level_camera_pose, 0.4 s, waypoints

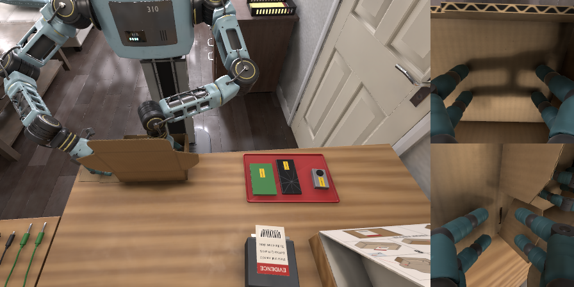R -349 638 395, 64 76 -8, 77 -63 11, 30, tips 19 -23 131, 19 22 132, -19 23 131, -19 -22 131. L -178 661 435, 0 100 0, 100 0 6, 76, tips 19 46 131, 19 -46 131, -19 -46 131, -19 46 131. Base. Camera 1478, 0 79 61, 100 0 0
R413660349564576492577437511030t500500500i500500500m500500500r500500500 L455665359500600500600500506076t500500500i500500500m500500500r500500500 B500500500

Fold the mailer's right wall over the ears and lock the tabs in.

R387656360575566497566425497051t500490500i500511500m500511500r500488500 L456668359500600500600500505073t500498500i500501500m500502500r500498500
